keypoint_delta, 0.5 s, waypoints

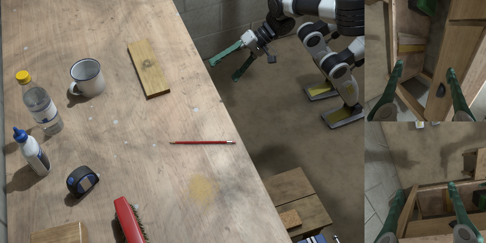R 115 868 1297, 0 100 0, 30 0 -96, 124. L 63 989 954, -75 62 -23, -59 -78 -18, 124. Camera 1731, -7 80 60, 100 9 0

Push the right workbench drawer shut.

done
